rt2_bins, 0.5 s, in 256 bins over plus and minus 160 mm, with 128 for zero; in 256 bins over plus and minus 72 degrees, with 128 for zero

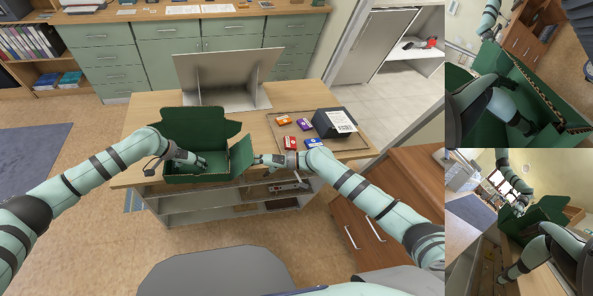R 412 -174 881, 18 50 -85, 30 79 53, 81, tips 13 -10 103, 18 88 105, 3 89 105. L 455 49 872, 15 -4 -99, 10 99 -2, 81, tips 13 11 102, 18 -91 104, 4 -90 105. Base. Head -8 50. Camera 90 -11 1451, 60 -9 -79, -14 -99 1

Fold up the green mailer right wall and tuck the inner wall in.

0 138 133 135 121 127 138 25 128 136 130 128 123 129 128 123 129 128 128 128 128 128 128 25 127 128 128 128 129 129 128 128 128 128 128 128 128 128
